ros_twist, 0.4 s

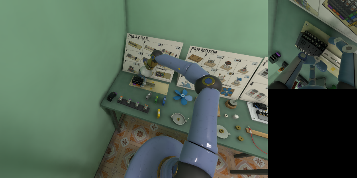R 578 333 39, -3 37 -93, 1 -93 -37, 80, tips 0 27 98, 51 29 147, -51 29 147. Base. Head 20 53. Camera 10 177 687, 57 21 -80, 35 -94 0

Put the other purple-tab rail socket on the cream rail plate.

twist: {linear: {x: -0.006, y: 0.004, z: 0.063}, angular: {x: 0.00, y: 0.00, z: 0.00}}
gripper: {position: 0.079}
thumb: {thumb_x: 0.000, thumb_y: 0.000, thumb_z: 0.000}
index: {index_x: 0.000, index_y: 0.000, index_z: 0.000}
middle: {middle_x: 0.000, middle_y: 0.000, middle_z: 0.000}
cmd_vel: {linear: {x: 0.000, y: 0.000}, angular: {z: 0.000}}
head: {pan: 0.00, tilt: 0.00}
